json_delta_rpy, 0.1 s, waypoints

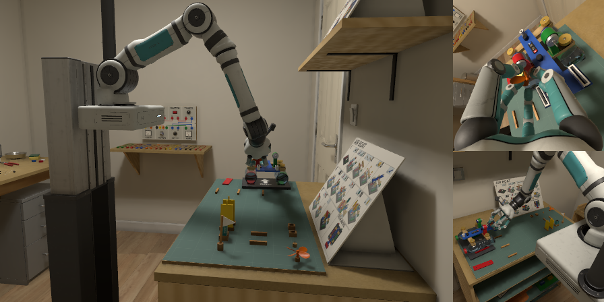R 569 193 1016, 3 83 -55, -1 -55 -83, 41, tips 0 -29 147, 16 -4 149, 17 23 146, -17 23 146, -16 -5 150. Base. Camera 600 -1149 1245, -12 98 -15, 99 12 1

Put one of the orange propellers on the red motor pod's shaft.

{"arm": {"position": {"x": 0.5, "y": 0.8, "z": 0.6}, "rotation": {"roll": -0.5, "pitch": -0.2, "yaw": 0.0}, "thumb": {"thumb_x": 0.0, "thumb_y": 0.3, "thumb_z": -0.4}, "index": {"index_x": -5.4, "index_y": -0.2, "index_z": -2.2}, "middle": {"middle_x": 0.1, "middle_y": 0.0, "middle_z": -0.1}, "ring": {"ring_x": -0.1, "ring_y": 0.0, "ring_z": 0.0}, "little": {"little_x": 4.2, "little_y": 0.3, "little_z": -1.6}}, "base": {"forward": 0.2, "left": 0.4, "turn_left": 0.0}}
